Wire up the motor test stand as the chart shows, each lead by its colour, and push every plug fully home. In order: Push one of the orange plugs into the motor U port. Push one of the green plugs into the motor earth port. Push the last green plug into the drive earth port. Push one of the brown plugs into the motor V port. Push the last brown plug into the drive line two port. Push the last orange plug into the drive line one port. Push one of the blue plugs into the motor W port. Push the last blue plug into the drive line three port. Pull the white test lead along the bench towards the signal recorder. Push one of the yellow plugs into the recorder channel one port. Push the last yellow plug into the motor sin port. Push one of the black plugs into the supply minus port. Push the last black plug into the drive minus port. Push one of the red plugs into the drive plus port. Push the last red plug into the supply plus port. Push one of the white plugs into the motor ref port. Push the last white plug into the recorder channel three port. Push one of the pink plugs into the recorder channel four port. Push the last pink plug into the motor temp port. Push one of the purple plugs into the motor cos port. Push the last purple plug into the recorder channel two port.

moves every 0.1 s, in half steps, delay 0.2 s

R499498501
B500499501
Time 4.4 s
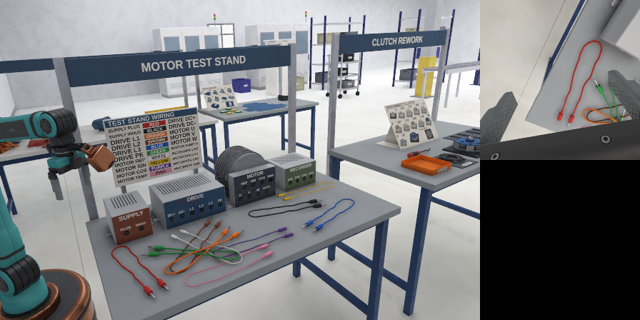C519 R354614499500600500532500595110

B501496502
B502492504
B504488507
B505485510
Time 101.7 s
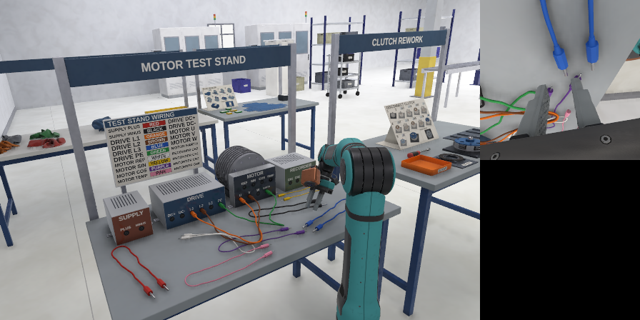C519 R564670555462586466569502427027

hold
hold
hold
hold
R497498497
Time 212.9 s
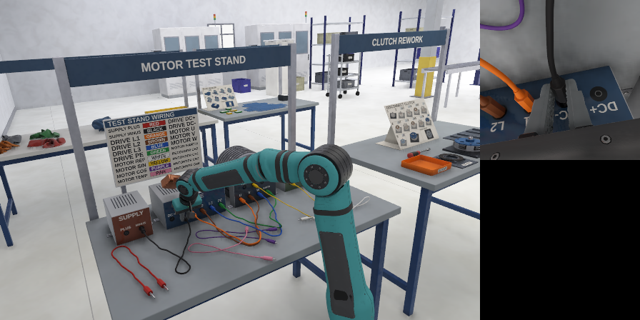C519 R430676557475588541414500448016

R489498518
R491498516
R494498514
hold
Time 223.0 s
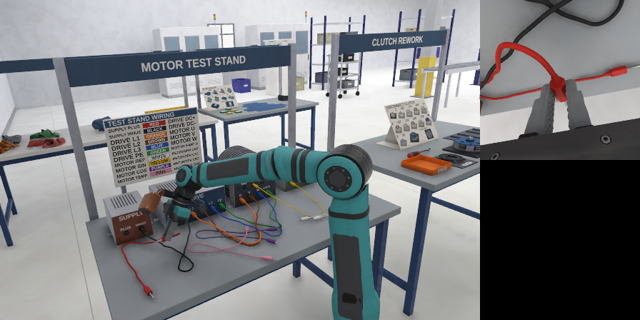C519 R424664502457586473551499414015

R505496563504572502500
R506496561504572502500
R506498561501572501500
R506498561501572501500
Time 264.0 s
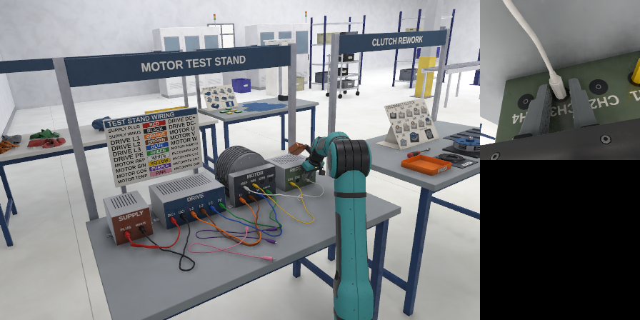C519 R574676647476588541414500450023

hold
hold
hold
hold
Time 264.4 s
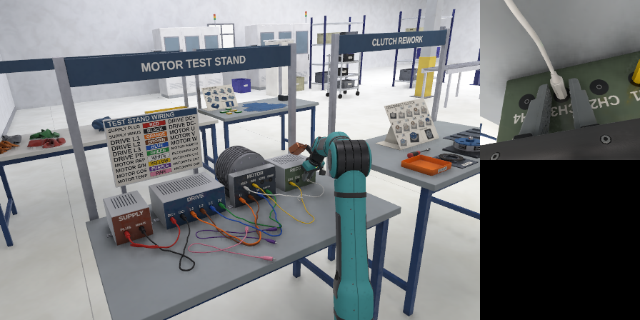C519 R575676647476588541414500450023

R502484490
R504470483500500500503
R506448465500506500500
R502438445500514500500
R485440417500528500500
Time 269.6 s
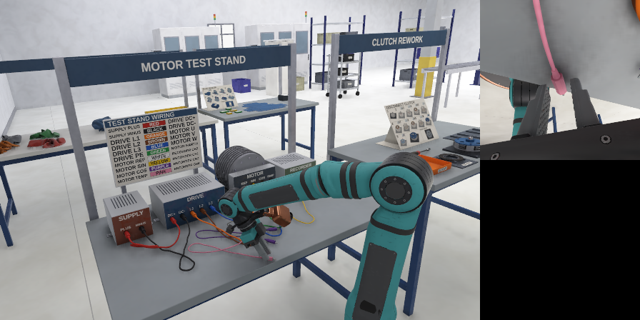C519 R514685496548587487526500597026

hold
R501500499500500500474
hold
hold
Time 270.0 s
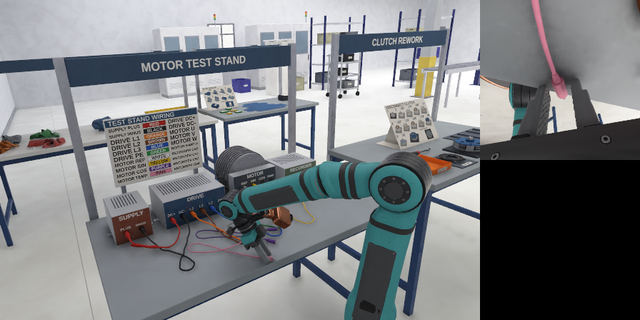C519 R514686496548586487527500596026

hold
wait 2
R501488499501500501500
R503476500503498503500
R504450504502494506500
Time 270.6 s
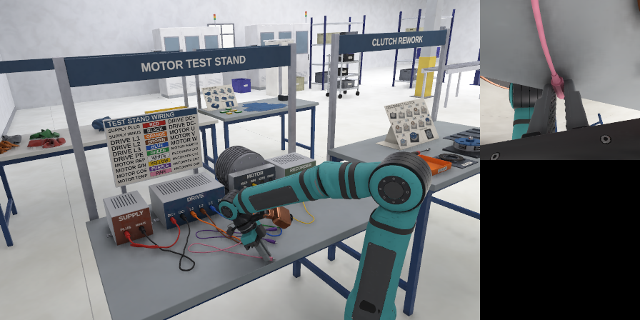C519 R514686496548586486527500596012

R509424510502488511500
R516392521502476514500
R525370531502466514500
R529360541503454513500
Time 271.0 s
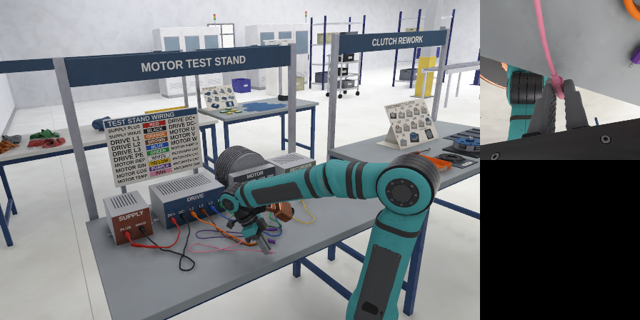C519 R515677497545588489522500597012

R530364546502444509500
R530376546501436504500
R529390544501430499500
R527402543503428495500
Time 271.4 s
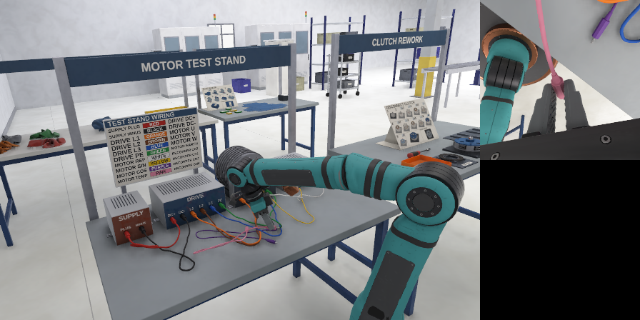C519 R519656504540592501496501600012

R524412543505426493500
R523416541505426493500
R522416540505426493500
R522416540506426495500
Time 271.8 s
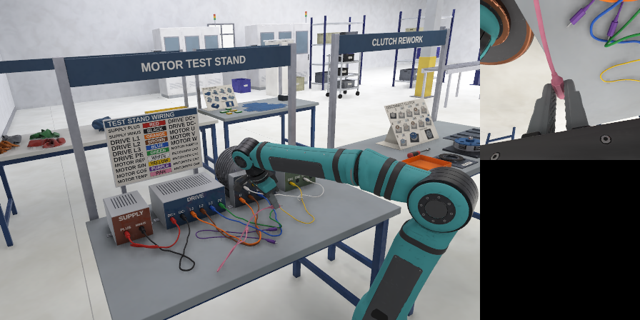C519 R523640511538591518457500590012

R522416540507426493500
R520416538509426495500
R523416538509426495500
R532414542509432498500
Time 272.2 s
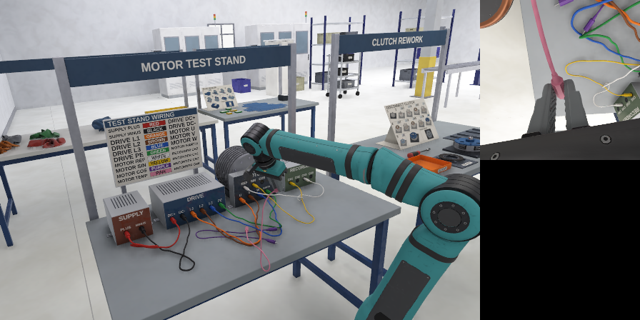C519 R526627518530589534424501565012

R543414548507440499500
R559414557507454499500
R575414567506468498500
R592416573504480499500
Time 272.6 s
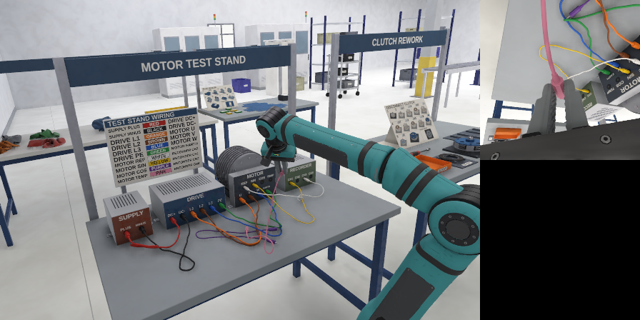C519 R532613525516588546405500533012

R602418578
R609420580
R614420583
R620416586
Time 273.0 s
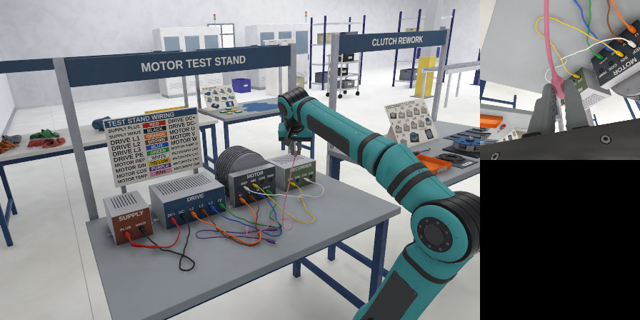C519 R546600536510587548402500521012

R625412592
R630410595
R633410596
R636414596
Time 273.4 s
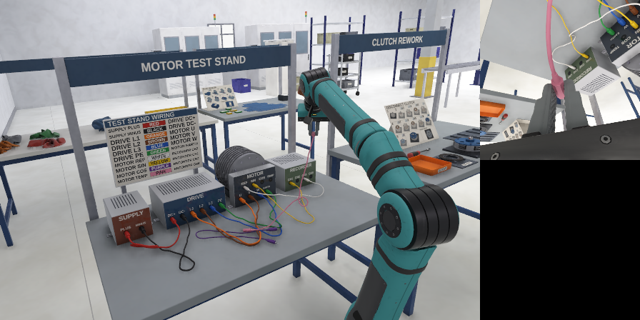C519 R565586550510587549402500521012

R639422596
R645436596
R652454595
R657468596501502499500
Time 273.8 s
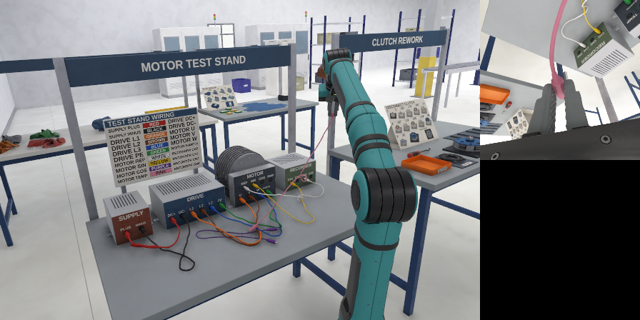C519 R586572566510587549402500521012

R660480596
R659490594
R652500592501500499500
R631514590501496499500
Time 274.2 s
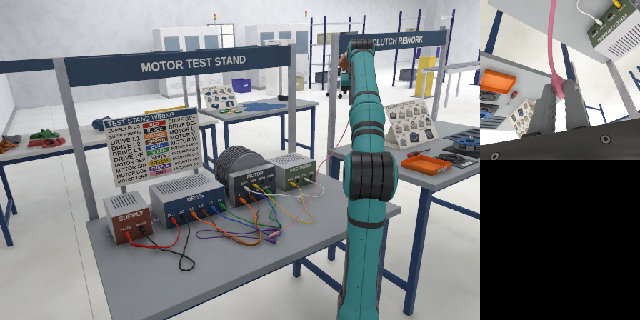C519 R611567582510586549402500521012

R596538583501492499500
R551568578500486497500
R504602571501480499500
R468628566501474499500
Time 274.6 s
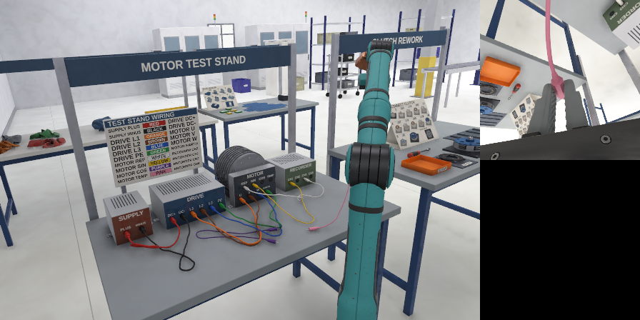C519 R632570597509586550402500518012

R445646562500470500500
R434652561500468500500
R430656560500468500500
R428658561501468501500
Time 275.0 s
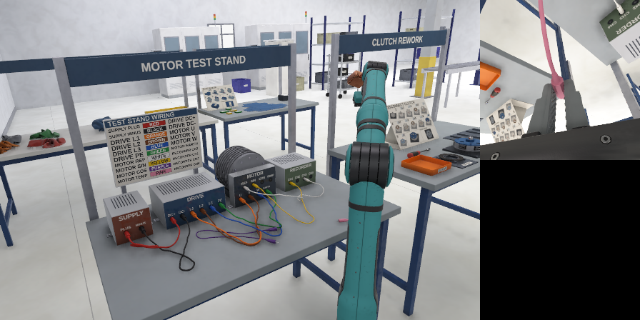C519 R629588607504586550400501506012

R427658559500468503500
R436638552500472503500
R457592533
R478542514501490501500
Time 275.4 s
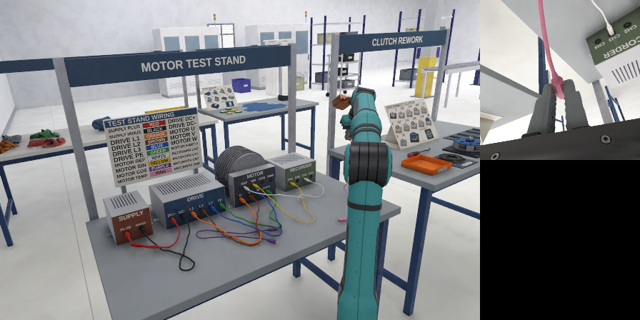C519 R617614617495586550401501488012

hold
hold
hold
hold
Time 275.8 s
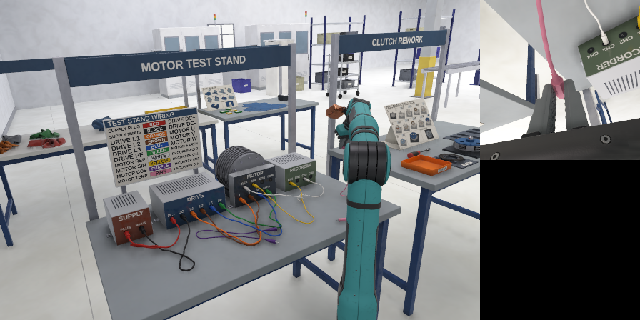C519 R612626622490586550402500480012

hold
hold
R498496494
hold
hold
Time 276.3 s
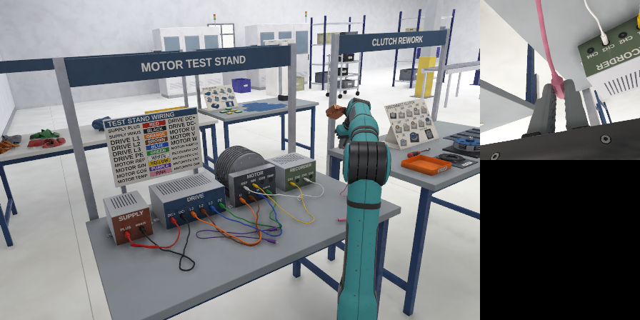C519 R612626622490586550402500480012

hold
hold
R476546518500490500500
R454598538500480500500
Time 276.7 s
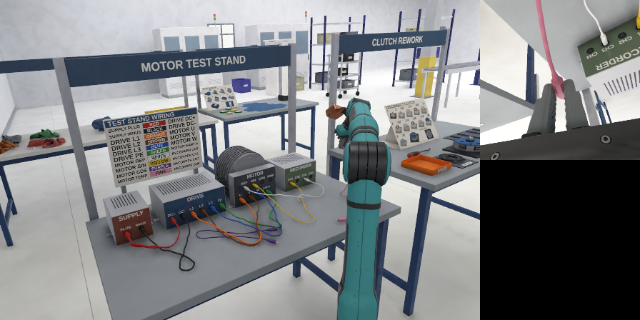C519 R612626622490586550402500480012

R437640556499472499500
R431650561500470500500
R430646562500468500500
R431640564501470501500
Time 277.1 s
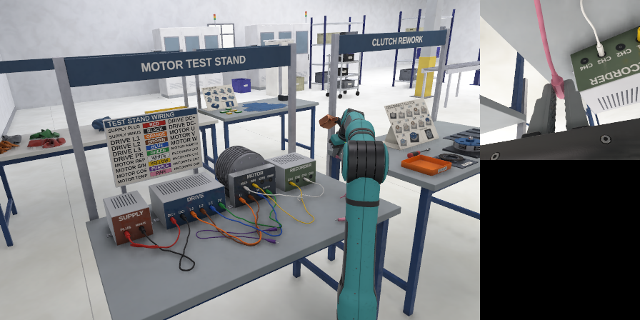C519 R605642628485587548405500469012

R435626566501474501500
R443608562501478501500
R452584554500484500500
R463562546
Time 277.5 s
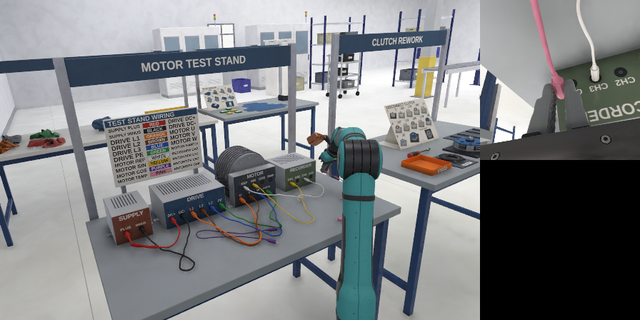C519 R594664639477586545411500454012

R475538533
R485520522
hold
hold
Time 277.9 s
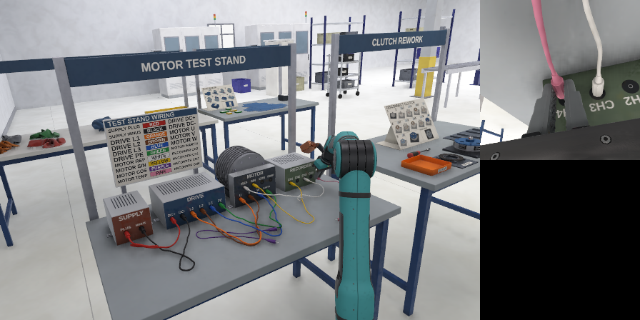C519 R589674647475587543414500449012

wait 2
R499498499501500501505
R496500501
R494500502500498500500
R491500505
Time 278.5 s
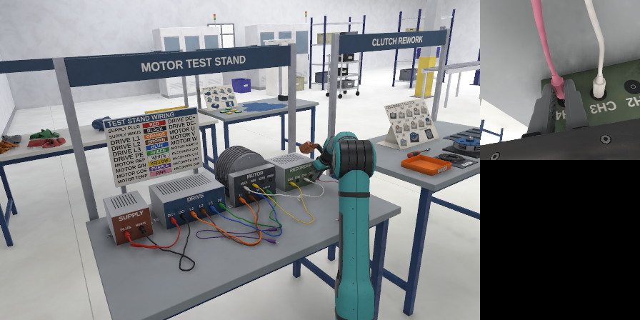C519 R588676648475586543414500449012

R491498508
R492496509
R492496512
R491496514
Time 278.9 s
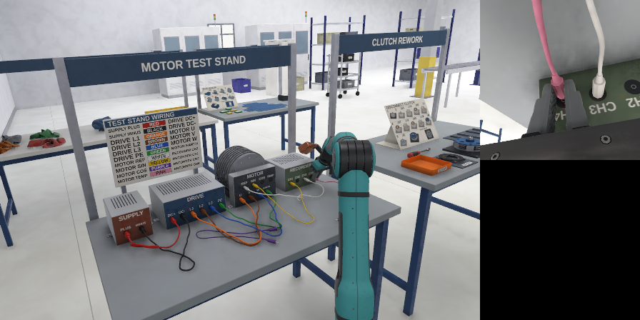C519 R586676649474587543414500449012

R491498514
R491498514
R491498514
R488498516
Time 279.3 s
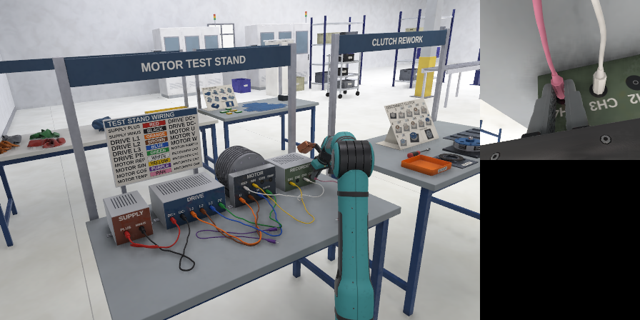C519 R586676651474587543414500449012

R486498518
R489498512
R489498512504500502500
hold
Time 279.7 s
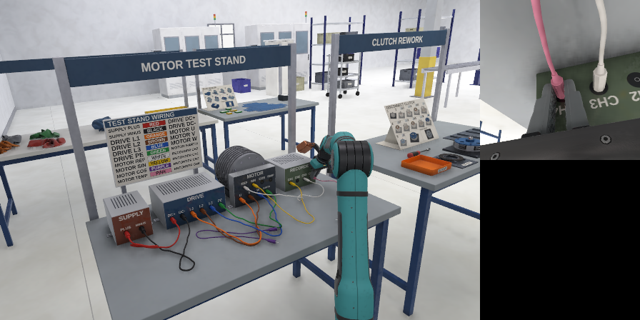C519 R585676652475587542414500449012

hold
R496498504504500502490
R499498499501500501500
hold
R499496499500500500511
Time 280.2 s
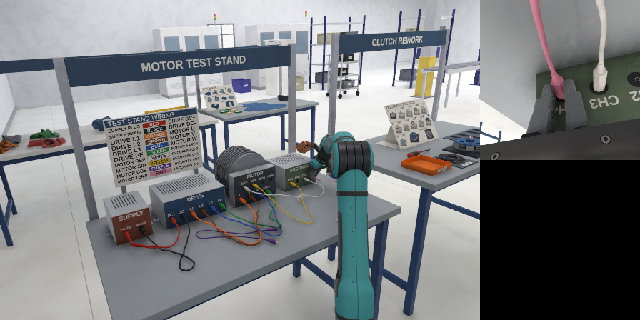C519 R585676652475588541414500449012

hold
hold
hold
hold
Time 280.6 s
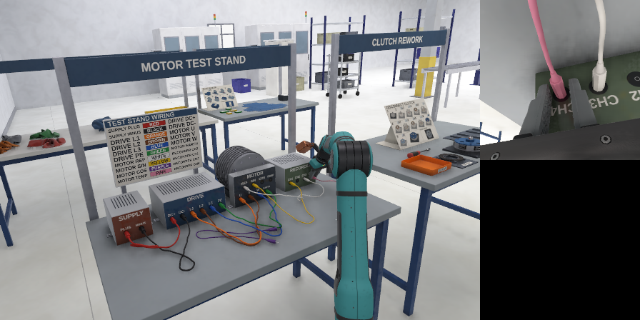C519 R584676653475588541414500449023

hold
hold
hold
hold
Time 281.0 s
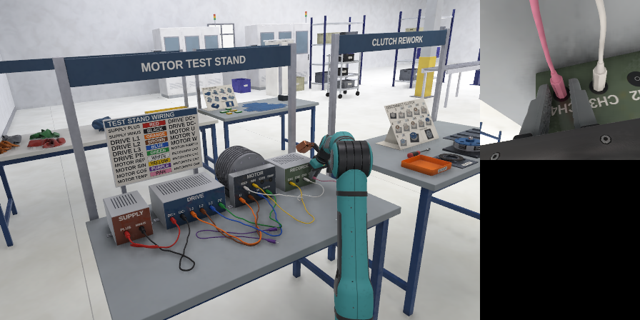C519 R585676653475588541414500449023

R502484490
R507468481503498500503
R515448457503494500500
R522438432500486500500
R526444400500472500500
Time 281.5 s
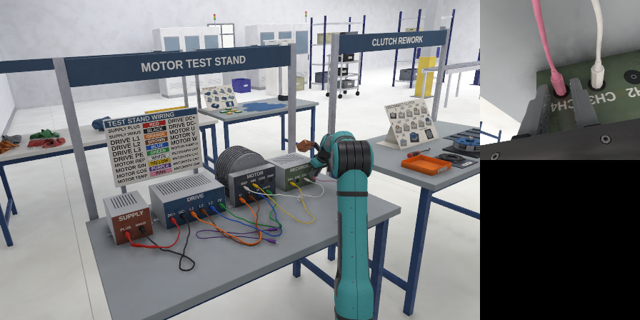C519 R585674651475587542414500448026

R526460370500458500500
R525478347500448500500
R525490336500442500500
R524496331500440500500
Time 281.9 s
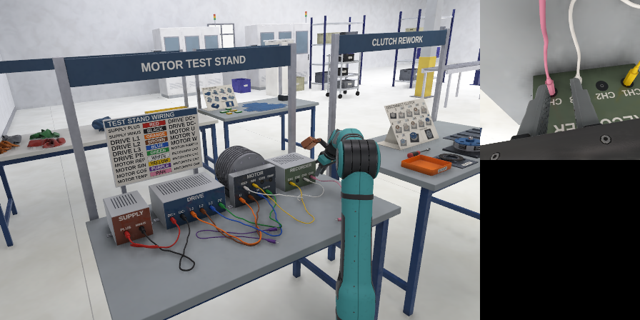C519 R589666638470587539422501438026

R525500330499438501500
R525500330499438501500
R527500329499438501500
R526498327499438501500
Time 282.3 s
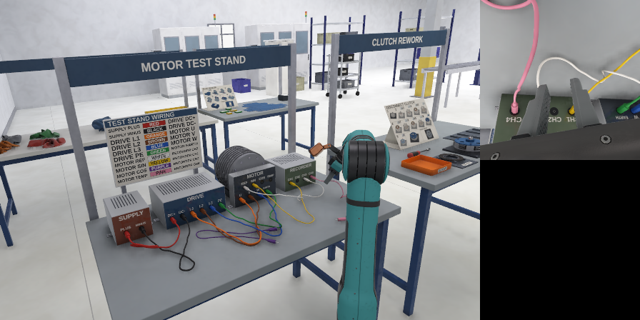C519 R594665608458587526450502414026

R526500327497438500500
R525510333497440500500
R525520344497442500500
R520528372497452500500
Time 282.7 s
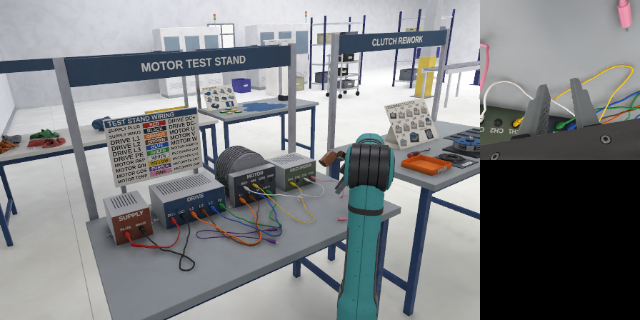C519 R598665580451587511482502402026

R515530406497462500500
R509522444
R504512472497488500500
hold
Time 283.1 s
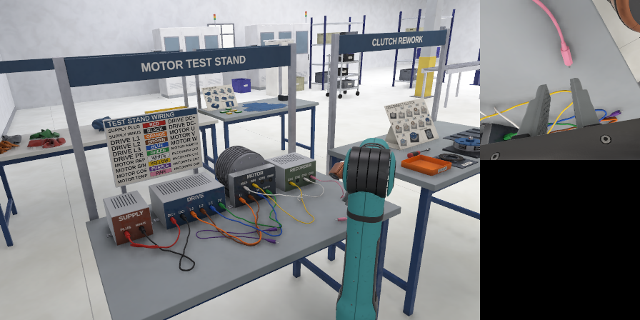C519 R601670561450587498508502400026

hold
hold
R495510497497500503500
R489526497497500505500
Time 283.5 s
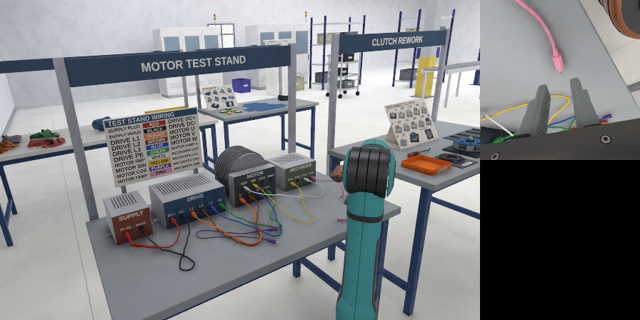C519 R601671559450587495512501401026

R482548495497500508500
R479560495498502510500
R479562495500502508500
R482554495
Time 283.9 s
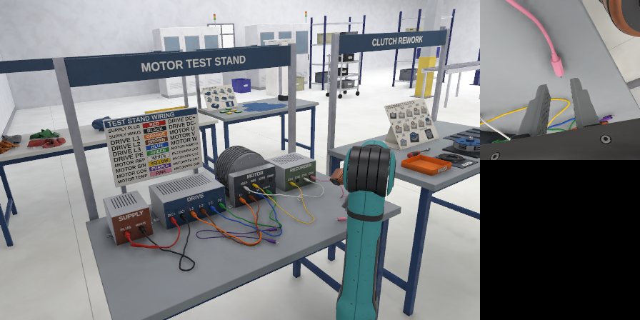C519 R600675559448585494512500401026

R488538495500500503500
R493524495
hold
hold
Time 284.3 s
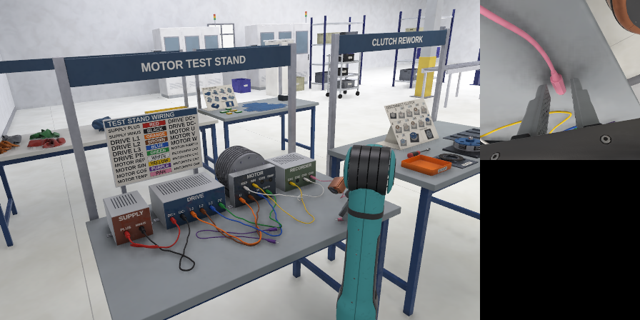C519 R597684558445583494511499401026

hold
R499498499500500500474
hold
hold
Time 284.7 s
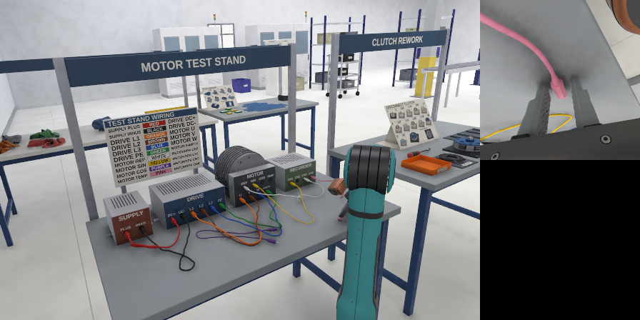C519 R597686558445583493511499401025

hold
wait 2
R500484497
R499466499503502500500
R494436502503506500500
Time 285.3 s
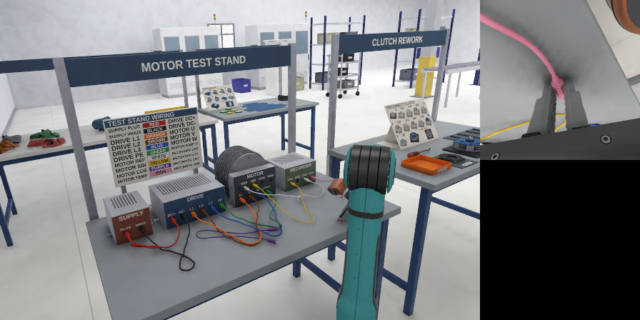C519 R597686558445583493511499401012

R485408508503516500500
R475382517500528500500
R462370526500540500500
R444380542500550500500
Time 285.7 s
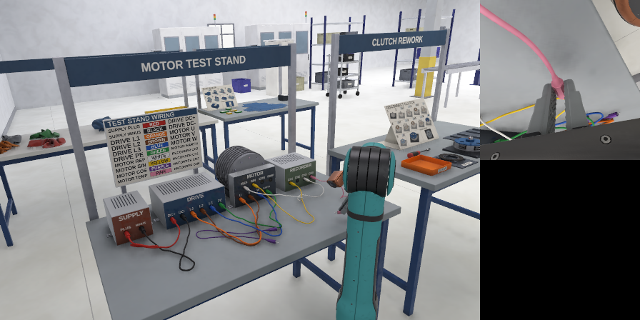C519 R596678559444583496508500400012

R426402558503554500500
R405436574503556500500
R389466586503558500500
R378486592501558501500
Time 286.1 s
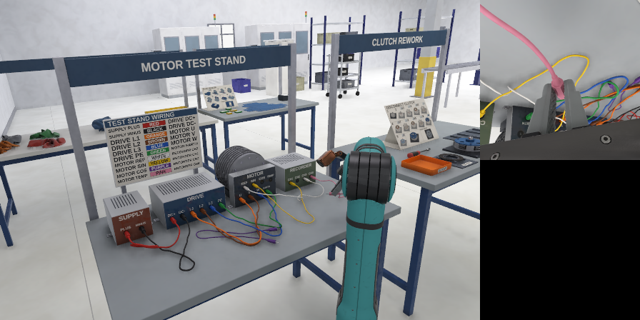C519 R586657567446584511479500402012

R374492596504558502500
R372496597504556502500
R372496597504556502500
R372498597503558500500
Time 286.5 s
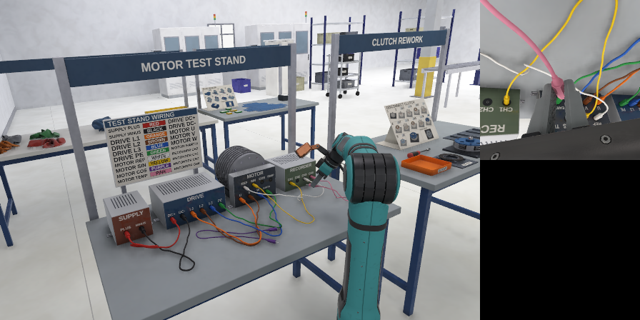C519 R567655582453584527449499414012

R375504598503556500500
R381514595503552500500
R391524589504544502500
R413538577504532502500
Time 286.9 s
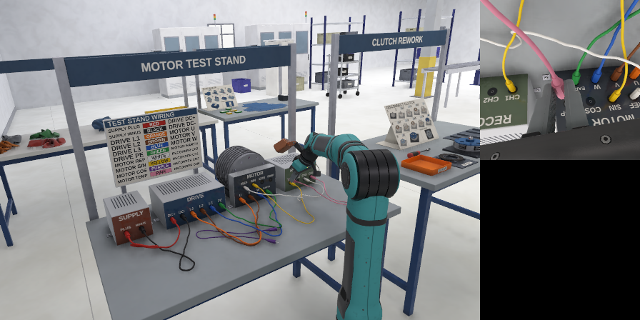C519 R547655598465584541424500435012

R437542564503520500500
R460538546
R476526530
R488512513
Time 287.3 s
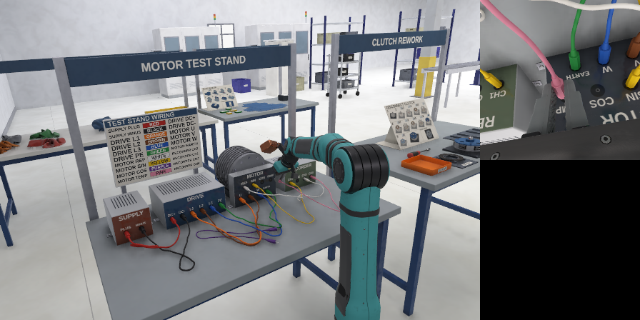C519 R534661611473584547414500449012

hold
hold
hold
hold
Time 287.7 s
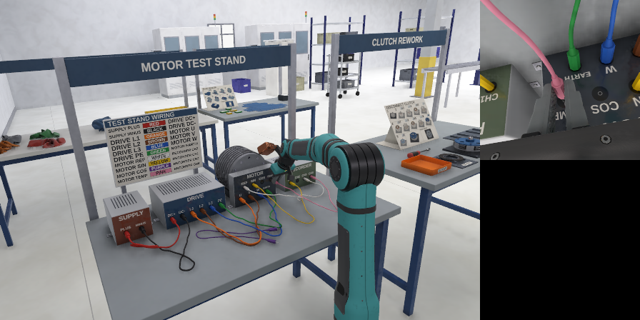C519 R531664614473584548413500450012

hold
R500498500500500500505
R500498503
R497498508501500501500
R495498510
R494498511
R492498509
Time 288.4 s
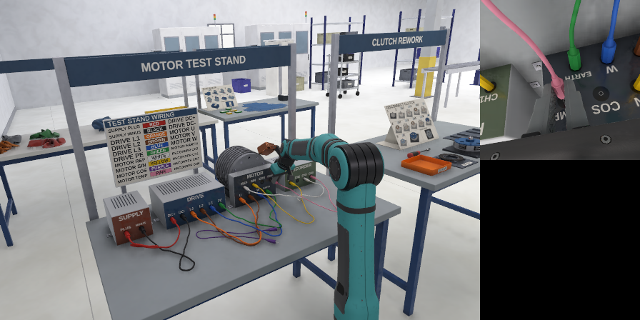C519 R531664615473584548413500450012

R491496511
R492498512
R491498514
R491498514
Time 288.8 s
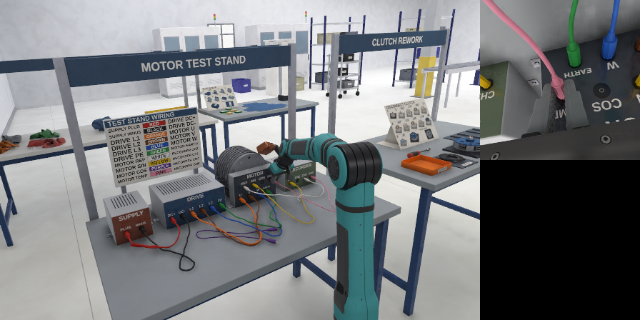C519 R530664616472583548413500450012

R491498514
R491498516
R489498518
R491498514
